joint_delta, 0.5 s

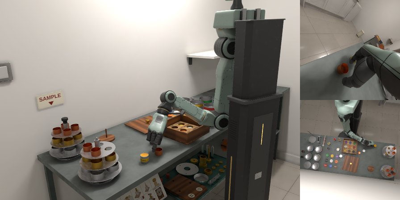R joints -74 -2 126 25 -94 -54, 112 428 53, 15 14 -98, -67 74 0, 39, tips 19 16 149, 20 96 150, 8 52 89, -13 49 79. Torso joints 634. Camera -949 967 657, 86 -42 -28, -44 -89 -4

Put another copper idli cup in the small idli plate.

R492485492495522497493t500505500i500495499m501500500r500500499
